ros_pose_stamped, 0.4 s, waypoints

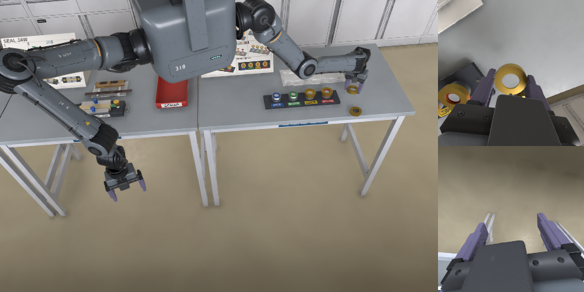R 322 -381 258, 0 0 -100, 0 -100 0, 94. L 39 807 61, 0 6 -100, 84 55 4, 57. Base. Camera 1060 -261 1265, -61 19 -77, 37 93 -6
right_pose: {position: {x: 0.3222, y: -0.3814, z: 0.2584}, orientation: {x: 1.000, y: 0.000, z: 0.000, w: 0.000}}
right_gripper: {position: 0.0940}
left_pose: {position: {x: 0.0387, y: 0.8067, z: 0.0612}, orientation: {x: -0.475, y: -0.879, z: -0.029, w: 0.014}}
left_gripper: {position: 0.0567}
base: {forward: 0.0000, left: 0.0000, turn_left: 0.000}

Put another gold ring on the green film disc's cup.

right_pose: {position: {x: 0.3221, y: -0.3816, z: 0.2585}, orientation: {x: 1.000, y: 0.000, z: 0.000, w: 0.000}}
left_pose: {position: {x: -0.0067, y: 0.7376, z: 0.0869}, orientation: {x: -0.082, y: -0.997, z: -0.007, w: 0.003}}
left_gripper: {position: 0.0488}
base: {forward: 0.0000, left: 0.0001, turn_left: 0.000}
